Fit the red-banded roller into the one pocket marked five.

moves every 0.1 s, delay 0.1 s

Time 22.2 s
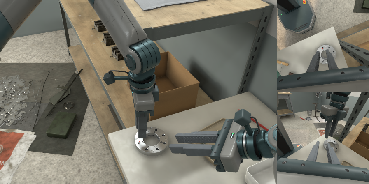C539 R522634362424550542549500587030e550608252 L501645384500600500487500599026e446530429

L499482498
hold
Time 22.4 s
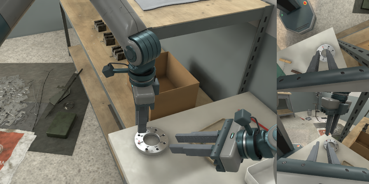C539 R523634362424550542549500587030e550608252 L501641384500600500487500599026e445528429

hold
hold
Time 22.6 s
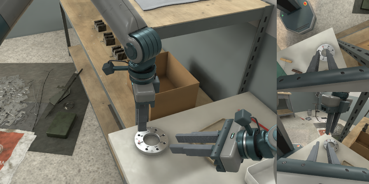C539 R523634362424550542549500587030e550608252 L501641384500600500487500599026e445527429

L499499499
hold
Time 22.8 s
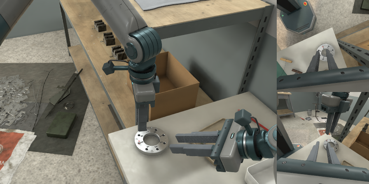C539 R523634362424550542549500587030e550608252 L501641384500600500487500599026e445527429

hold
hold
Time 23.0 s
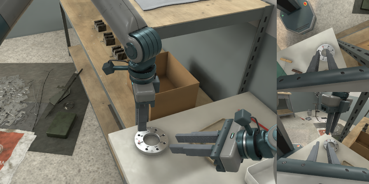C539 R523634362424550542549500587030e550608252 L501641384500600500487500599026e445527429

hold
hold
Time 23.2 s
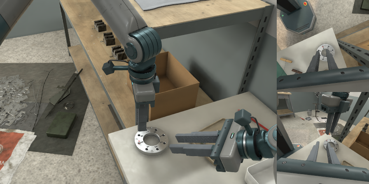C539 R523634362424550542549500587030e550608252 L501641384500600500487500599026e444527429

hold
hold
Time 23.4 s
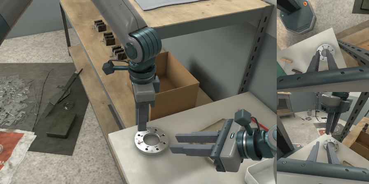C539 R523634362424550542549500587030e550608252 L501641384500600500487500599026e444527429

done
